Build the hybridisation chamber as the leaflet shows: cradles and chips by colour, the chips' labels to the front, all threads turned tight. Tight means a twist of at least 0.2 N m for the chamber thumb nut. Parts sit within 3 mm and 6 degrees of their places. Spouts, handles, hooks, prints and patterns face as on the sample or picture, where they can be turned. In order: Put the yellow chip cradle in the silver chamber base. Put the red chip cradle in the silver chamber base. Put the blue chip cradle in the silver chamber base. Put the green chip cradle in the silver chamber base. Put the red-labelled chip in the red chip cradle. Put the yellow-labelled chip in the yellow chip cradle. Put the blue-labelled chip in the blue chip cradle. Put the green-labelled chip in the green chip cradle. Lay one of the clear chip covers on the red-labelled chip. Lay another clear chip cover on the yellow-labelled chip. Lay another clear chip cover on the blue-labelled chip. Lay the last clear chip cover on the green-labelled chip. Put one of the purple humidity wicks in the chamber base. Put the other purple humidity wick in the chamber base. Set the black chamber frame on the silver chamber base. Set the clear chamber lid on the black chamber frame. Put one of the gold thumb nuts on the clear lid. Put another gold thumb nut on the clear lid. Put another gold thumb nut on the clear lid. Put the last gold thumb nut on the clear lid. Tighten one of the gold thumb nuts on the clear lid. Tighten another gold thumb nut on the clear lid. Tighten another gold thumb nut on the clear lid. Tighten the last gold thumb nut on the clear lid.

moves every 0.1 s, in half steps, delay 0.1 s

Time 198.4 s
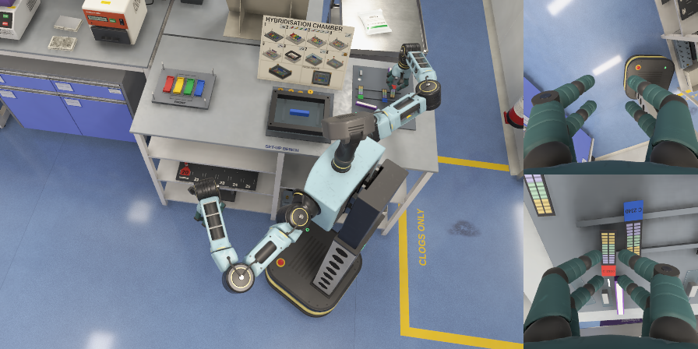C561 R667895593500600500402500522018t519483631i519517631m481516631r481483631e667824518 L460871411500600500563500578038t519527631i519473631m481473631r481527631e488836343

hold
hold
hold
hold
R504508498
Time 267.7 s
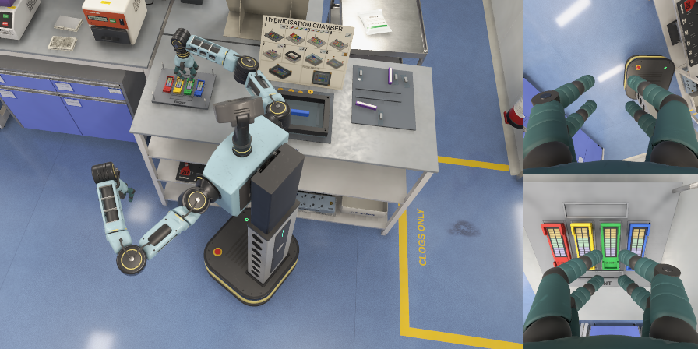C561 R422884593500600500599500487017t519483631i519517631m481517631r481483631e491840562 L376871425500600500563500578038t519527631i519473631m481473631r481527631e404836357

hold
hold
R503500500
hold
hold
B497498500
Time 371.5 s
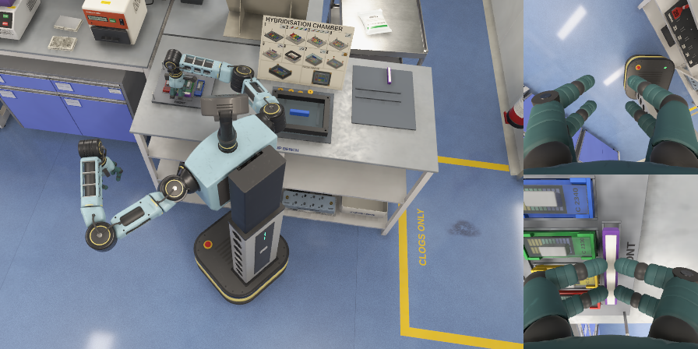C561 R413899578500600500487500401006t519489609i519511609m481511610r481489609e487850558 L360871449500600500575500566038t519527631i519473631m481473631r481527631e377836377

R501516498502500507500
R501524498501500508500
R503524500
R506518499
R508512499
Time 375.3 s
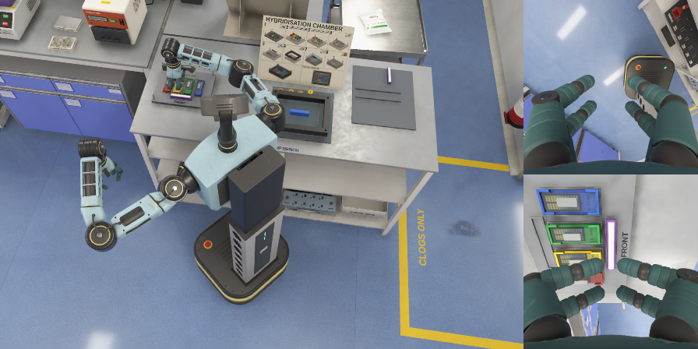C561 R413884578500600500487500401012t519486610i519514609m481514609r481485609e487843559 L360871449500600500575500566038t519527631i519473631m481473631r481527631e377836377

B480483503
B472477504
B466473505
B461469506
B457465506
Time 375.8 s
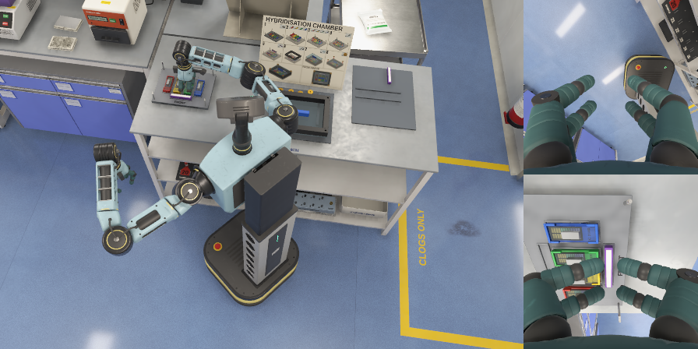C561 R428883574500600500488500401012t519486610i519514609m481514609r481485609e502843556 L376871444500600500574500567038t519527631i519473631m481473631r481527631e394837372

B453462507
B450459507
B448458507
B448457508
B448457508
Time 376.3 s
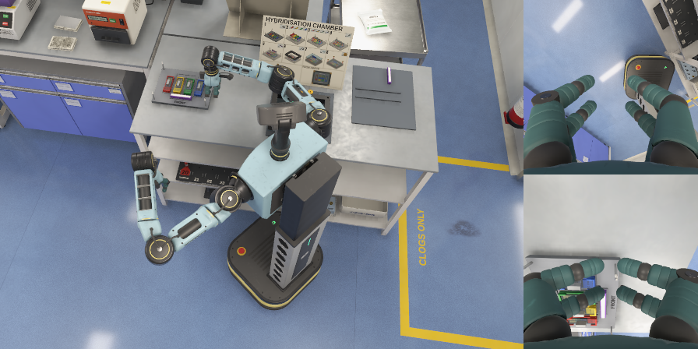C561 R458883567500600500491500400012t519486610i519514609m481514609r481485609e532843551 L410871436500600500572500569038t519527631i519473631m481473631r481527631e429836365

R501500498 B448458508
B450460507
B453462507
B457465506
B462469505
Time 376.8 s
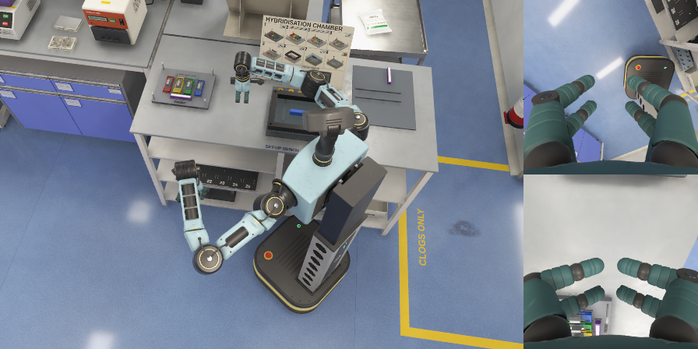C561 R490883560500600500494500400012t519486610i519514609m481514609r481485609e564843547 L446871428500600500570500571038t519527631i519473631m481473631r481527631e467836357

B468473505
B473478504
B479484503
B486489502
B494495501
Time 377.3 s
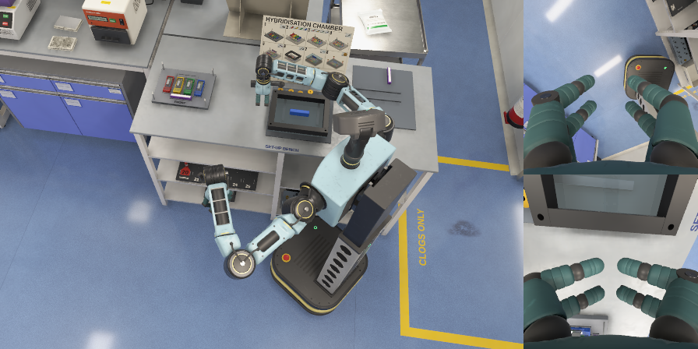C561 R511883557500600500496500400012t519486610i519514609m481514609r481485609e585843544 L469871424500600500569500572038t519527631i519473631m481473631r481527631e492836354

hold
hold
hold
hold
hold
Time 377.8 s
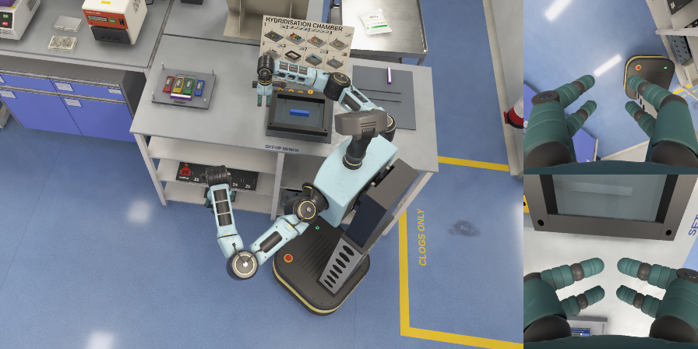C561 R511884557501600500496500400012t519486610i519514609m481514609r481485609e586843544 L469871424500600500569500572038t519527631i519473631m481473631r481527631e492836353

hold
hold
R518500503
R540500507
R569500515500506500500
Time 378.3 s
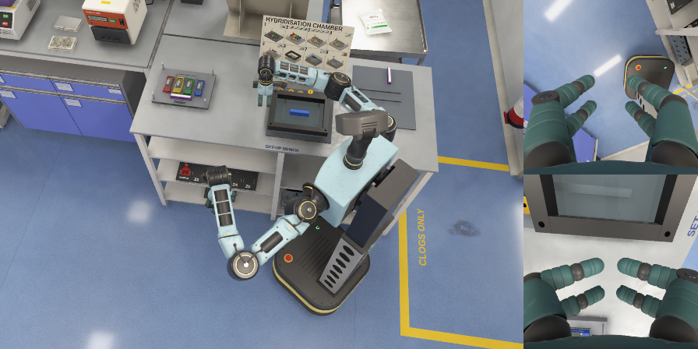C561 R513884557500600500496500400012t519486610i519514609m481514609r481485609e588844546 L469871424500600500569500572038t519527631i519473631m481473631r481527631e492836353

R593500520500512500500
R613500526500518500500e607506541
R627500528498524499500e618500537
R633502531498530499500e627498528
R635502530498532499500
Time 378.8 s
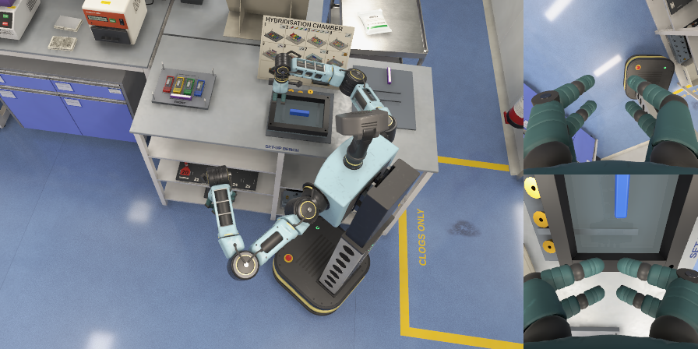C561 R531884561500600501487501401012t519486610i519514609m481514609r481485609e605845553 L470871424500600500569500572038t519527631i519473631m481473631r481527631e492836353

R635502530498534499500
R636502533498538499500
R635500535498540499500
R633500536498542499500
R634502539498542499500
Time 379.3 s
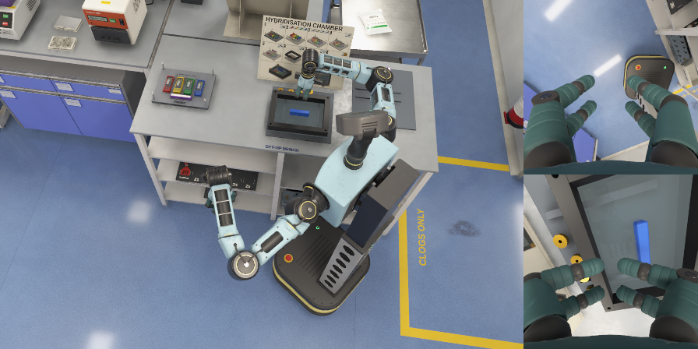C561 R559884568499600500462500408012t519486610i519514609m481514609r481485609e633845554 L470871424500600500569500572038t519527631i519473631m481473631r481527631e492837353

R633502541498542499500
R631502542500544497500
R630500544500544497500
R628500547500544497500
R626500548500546500500
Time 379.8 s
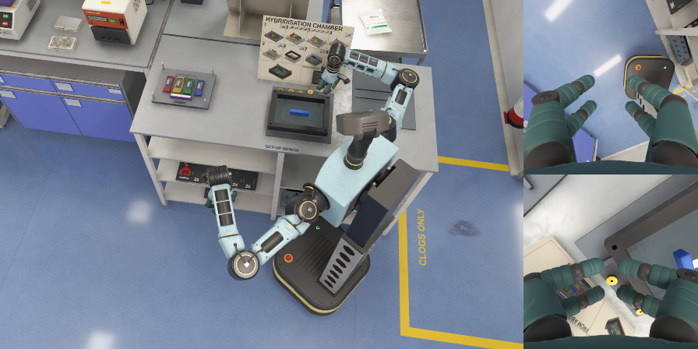C561 R589885578500600500432500426012t519486610i519514609m481514609r481485609e660838545 L470871424500600500569500572038t519527631i519473631m481473631r481527631e492836353

R625500550500546500500
R626500553501546498500
R623500556501544498500
R624500559501544498500
R622500560501542498500
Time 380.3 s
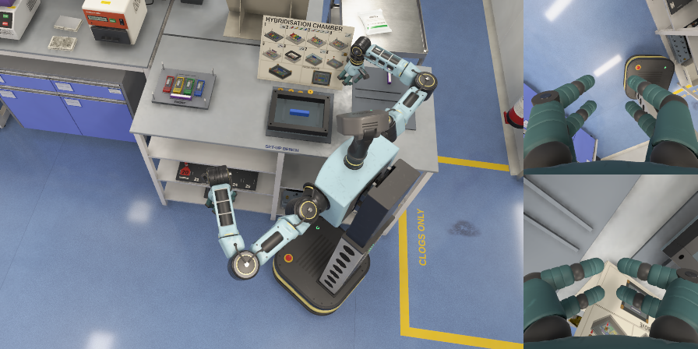C561 R613885589500600500413499450012t519486610i519514609m481514609r481485609e670833537 L470871424500600500569500572038t519527631i519473631m481473631r481527631e492836353

R620500564501542498500
R619500565501540498500
R619502565501540498500
R617500564501538498500
R616502566501536498500
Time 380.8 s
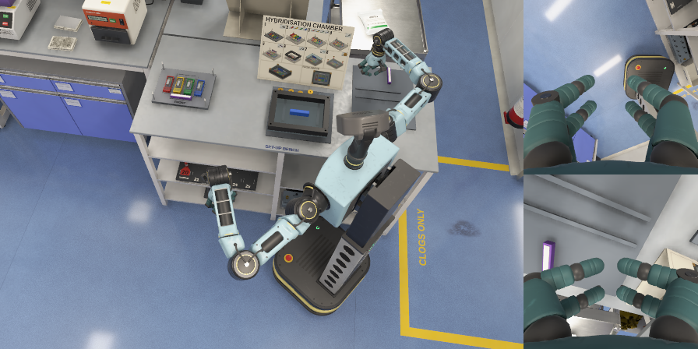C561 R639886603499600499402499479012t519486610i519514609m481514609r481485609e672831534 L470871424500600500569500572038t519527631i519473631m481473631r481527631e492836354

R615508567501532498500
R610518564501530498500
R588542549501526498500
R563562533502522497500
R535564517502514497500
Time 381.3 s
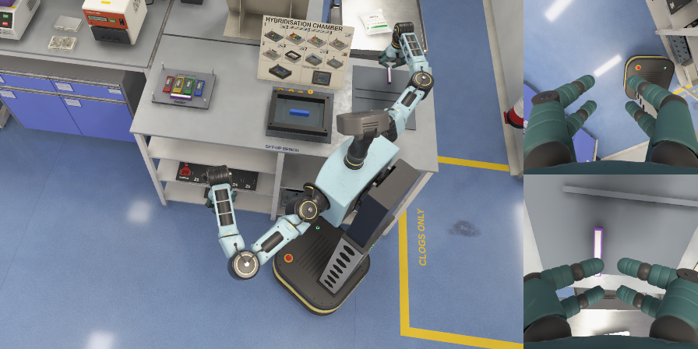C561 R663889617499600499400499503012t519486610i519514609m481514609r481485609e665836541 L470871424500600500569500572038t519527631i519473631m481473631r481527631e492836354

R515552507
R502532501
hold
hold
hold
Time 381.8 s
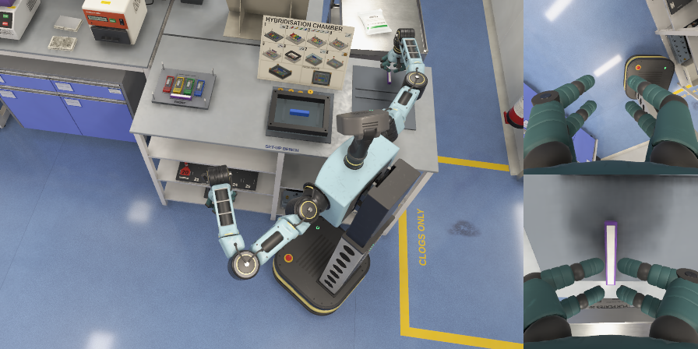C561 R667899619500600500400500509012t519486610i519514609m481514609r481485609e662839543 L470871424500600500569500572038t519527631i519473631m481473631r481527631e492836354

hold
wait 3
R496496495
hold
hold
hold
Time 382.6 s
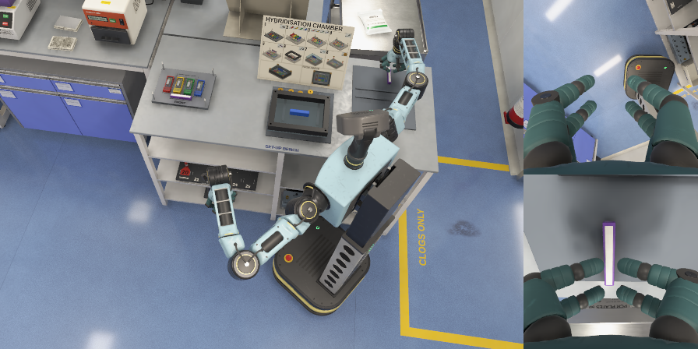C561 R666899619500600500400500509012t519486610i519514609m481514609r481485609e663838543 L470871424500600500569500572038t519527631i519473631m481473631r481527631e492836354

hold
R501508496
R503520492500502500500
R503532492
R502538494
R501536496
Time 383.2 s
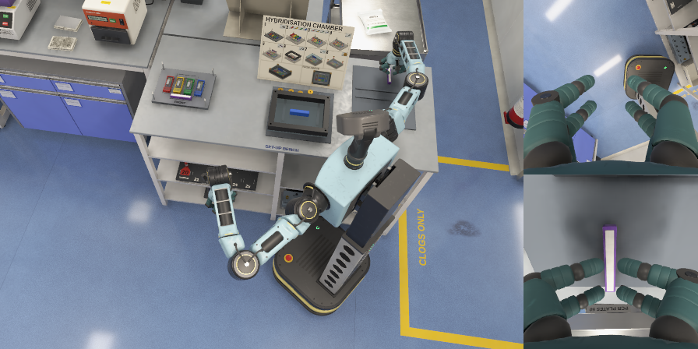C561 R667903618500600500401500510012t519486610i519514609m481514609r481485609e663839542 L470871424500600500569500572038t519527631i519473631m481473631r481527631e492836354

R501530496
R502518497
hold
hold
Rt500505500i500495500m500495500r500505500
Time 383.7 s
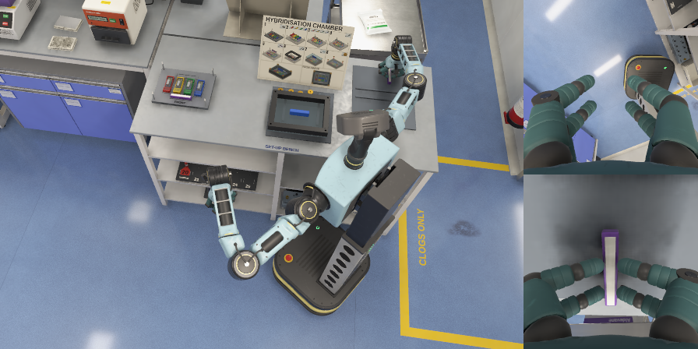C561 R667908618500600500401500510012t519486610i519514609m481514609r481485609e663840543 L470871424500600500569500572038t519527631i519473631m481473631r481527631e492836354

hold
Rt500505500i500495500m500495500r500505500
Rt500504500i500499500m500495500r500505500
Rt500502498i500498498m500498498r500501499
Rt500503497i500495496m500495496r500504497
Rr500504496
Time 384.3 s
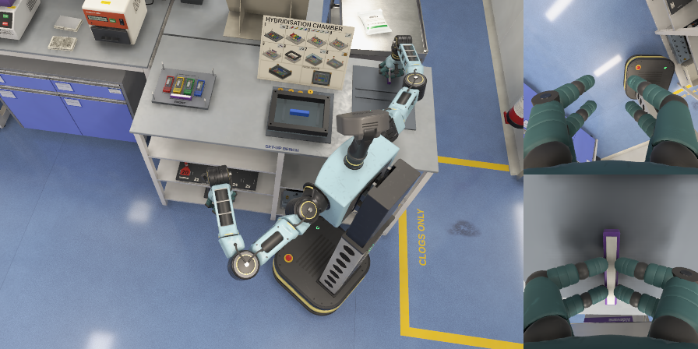C561 R667907618500600500401500510006t519490610i519512610m481511610r481489610e663840543 L470871424500600500569500572038t519527631i519473631m481473631r481527631e492836354

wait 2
R500488497
R500476497
R501452498
R500430497
R494404495
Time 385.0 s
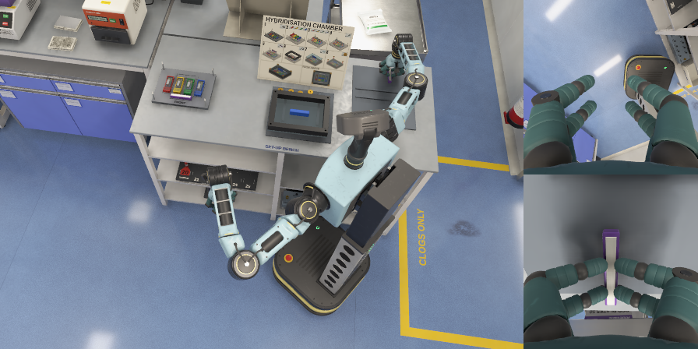C561 R667904618500600500401500510006t519489610i519511610m481511610r481489609e664839542 L470871424500600500569500572038t519527631i519473631m481473631r481527631e492836354

R483388489
R451400475
R415428460
R388460445
R376480438e525488481
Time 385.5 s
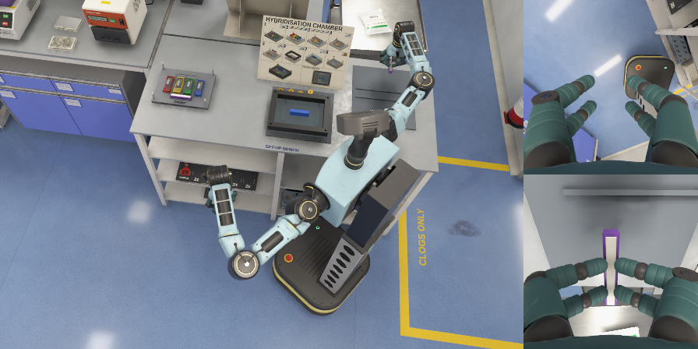C561 R660885615500600500401500510006t519489610i519511610m481511610r481489609e668834539 L470871424500600500569500572038t519527631i519473631m481473631r481527631e492836354

R374492432
R374496427
R378498420
R381496415
R384496412
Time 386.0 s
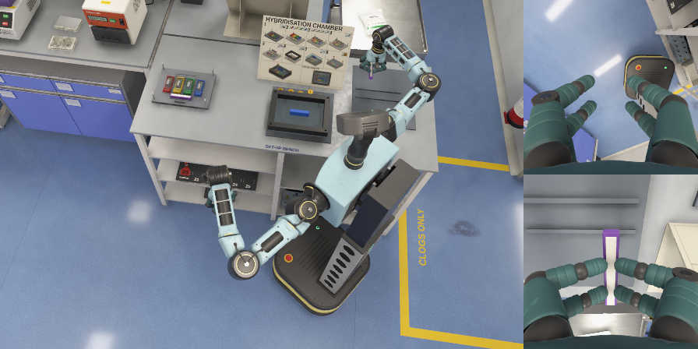C561 R634882602501600501401501510006t519489610i519511610m481511610r481489609e672831535 L470871424500600500569500572038t519527631i519473631m481473631r481527631e492836354

R384496414
R376498431
R370498454
R362498486
R362496510
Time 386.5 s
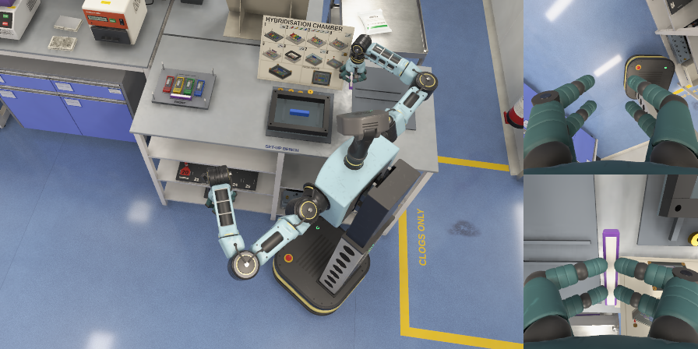C561 R608881586501600501401501510006t519489610i519511610m481511610r481489609e667834539 L470871424500600500569500572038t519527631i519473631m481473631r481527631e492836354

R363496524e382540566
R363496529e372532556
R362494526
R360496519502498501500
R359496513
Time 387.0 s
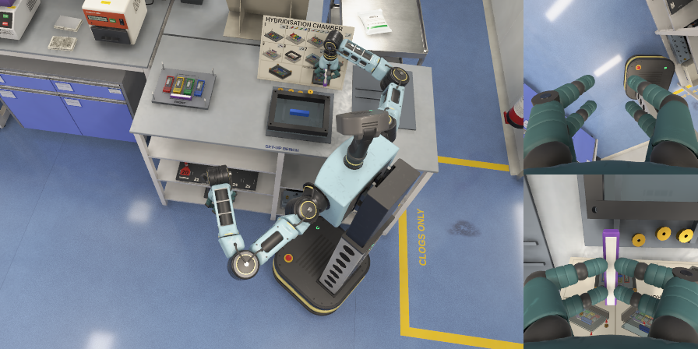C561 R579881591501600499401501510006t519489610i519511610m481511610r481489609e642843553 L470871424500600500569500572038t519527631i519473631m481473631r481527631e492836353

R360496506
R368500502
R382502500
R412510501503502502500
R442516501
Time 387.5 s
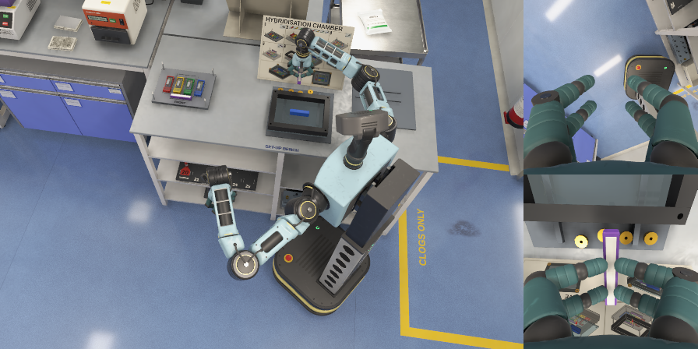C561 R549881593501600499400501510006t519489610i519511610m481511610r481489609e613843555 L470871424500600500569500572038t519527631i519473631m481473631r481527631e492836353

R472514501
hold
hold
hold
hold
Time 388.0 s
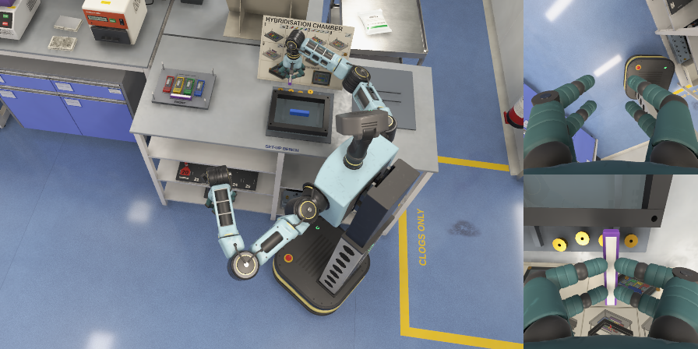C561 R542883593500600500401500511006t519489610i519511610m481511610r481489609e606843553 L470871424500600500569500572038t519527631i519473631m481473631r481527631e492837353

hold
hold
R506500499
hold
hold
R503500500
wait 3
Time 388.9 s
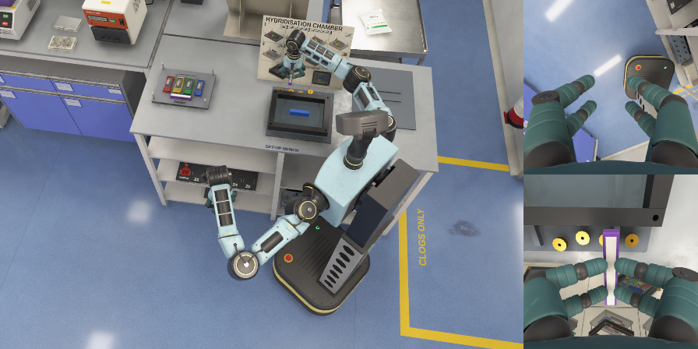C561 R542883593500600500401500511006t519489610i519511610m481511610r481489609e606843553 L470871424500600500569500572038t519527631i519473631m481473631r481527631e492836353

B502501500
B506505500
B513510500
B520515500
B526520500
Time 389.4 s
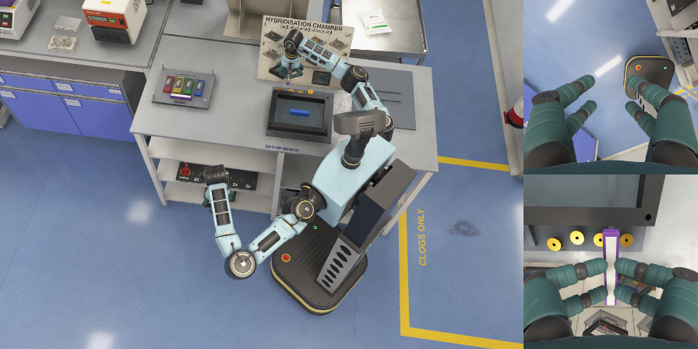C561 R538883594499600500401499511006t519489610i519511610m481511610r481489609e603843554 L466871424500600500569500572038t519527631i519473631m481473631r481527631e489836354

B532524500
B537528501
B542532501
B546535500
B549538500
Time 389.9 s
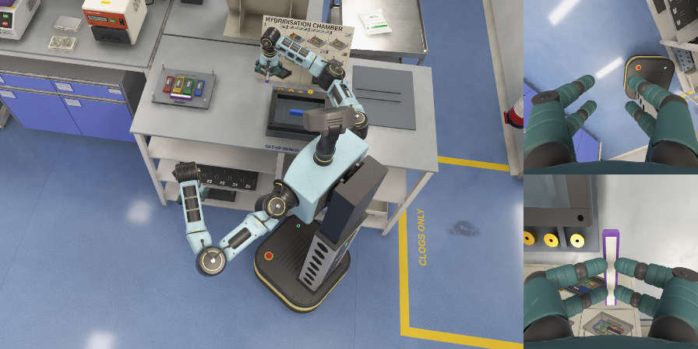C561 R512883596499600500401499510006t519489610i519511610m481511610r481489609e579843556 L440871427500600500569500573038t519527631i519473631m481473631r481527631e466836356

B552540501
B554541501
B555541500
B555542500
Ri500496497m500494495r500505496 B554542501
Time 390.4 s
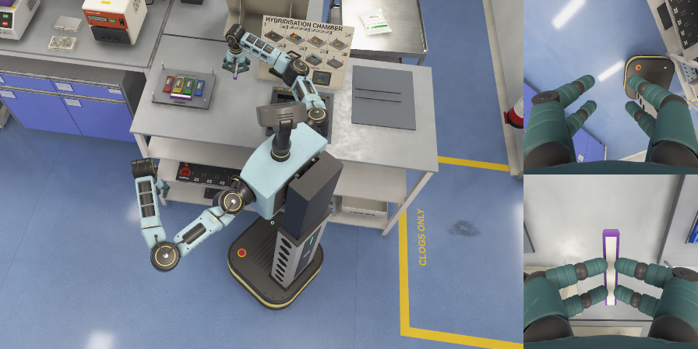C561 R475883600500600500401500510006t519489610i519511610m481511610r481489609e543843560 L403871431500600500569500573038t519527631i519473631m481473631r481527631e430836360

B553540501
B551538500
B548536500
B544534500
R504498498500500500500 B539530501
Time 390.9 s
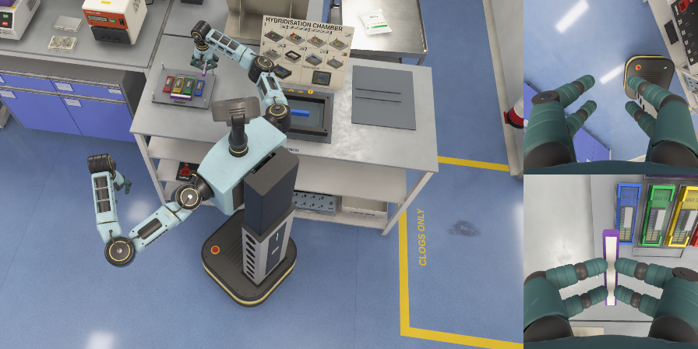C561 R439883604500600500401500510006t519489610i519511609m481511610r481489609e508843564 L368871434500600500569500573038t519527631i519473631m481473631r481527631e394837364

B534526501
B528521500
B522517500
B516512500
B510507500
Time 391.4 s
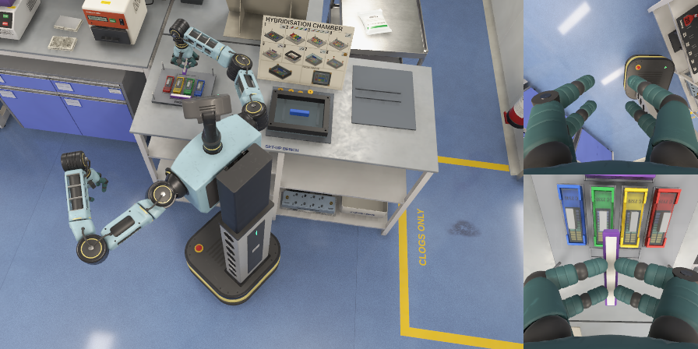C561 R419883606500600500400500510006t519489610i519511609m481511610r481489609e485843567 L348871436500600500568500573038t519527631i519473631m481473631r481527631e372837366

R506498499
hold
hold
hold
hold
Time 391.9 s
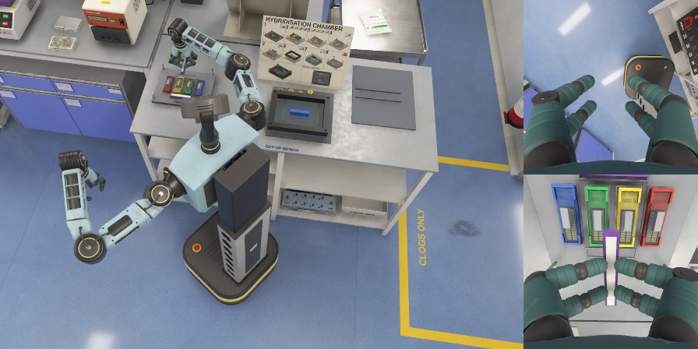C561 R418883606500600500400500510006t519489610i519511609m481511610r481489609e482843567 L347871436500600500569500573038t519527631i519473631m481473631r481527631e369837366

hold
hold
hold
R504508501
R502516504
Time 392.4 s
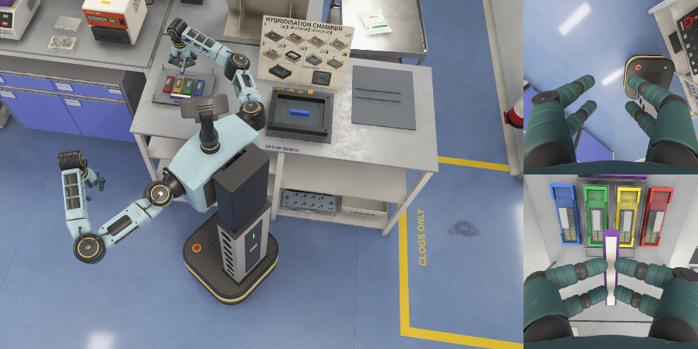C561 R418883606500600500400500510006t519489610i519511609m481511610r481489609e482843567 L346871436500600500569500573038t519527631i519473631m481473631r481527631e369836366

R502526507500496500500
R502528507500486500500
R504524508500466500500
R504518505500446500500
R503514502500434500500
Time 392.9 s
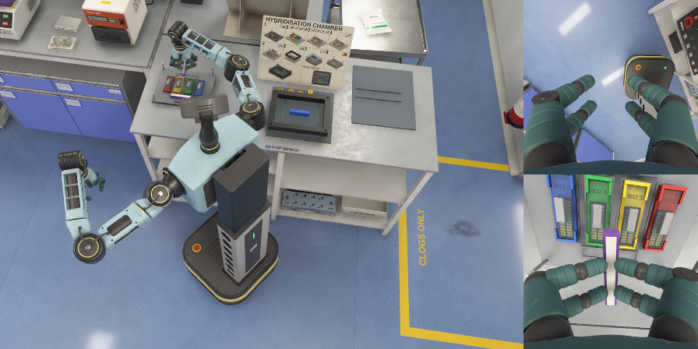C561 R418889608500600500400500493006t519489610i519511609m481511610r481489609e481844567 L346871437500600500569500573038t519527631i519473631m481473631r481527631e369836366

R503512502500428500500
R503510502500426500500
R503510502500426500500
R503508502500426500500
R504508501500426500500
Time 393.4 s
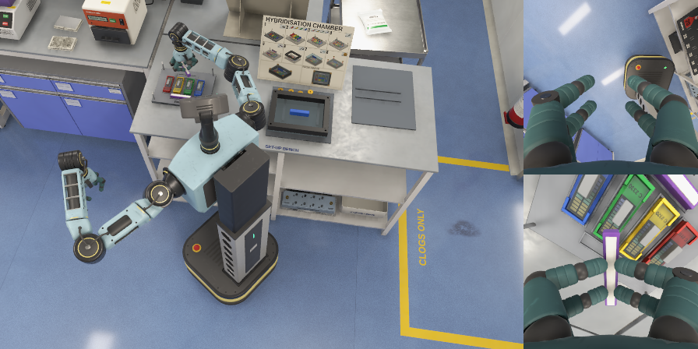C561 R418891609500600500415500447006t519489610i519511609m481511610r481489609e481844567 L346871437500600500569500573038t519527631i519473631m481473631r481527631e369836366

R504508501502424501500
R502510501502424501500
R502510501500424500500
R502512501500426500500
R503514502500432500500
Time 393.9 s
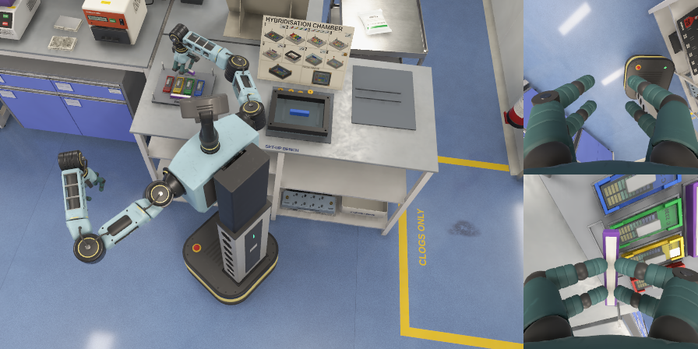C561 R418893609500600500456500410006t519489610i519511609m481511610r481489609e482845567 L346871437500600500569500573038t519527631i519473631m481473631r481527631e369836366

R503516502500442500500
R505522504500462500500
R503526502
R503520502
R503510500
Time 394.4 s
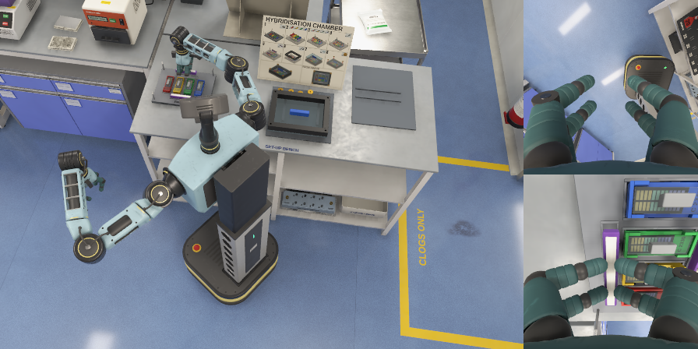C561 R418898610500600500487500401006t519489610i519511609m481511610r481489609e481846566 L346871437500600500569500573038t519527631i519473631m481473631r481527631e369836366

hold
hold
hold
R503510500502500504500
R500520500501500508500
R503526500
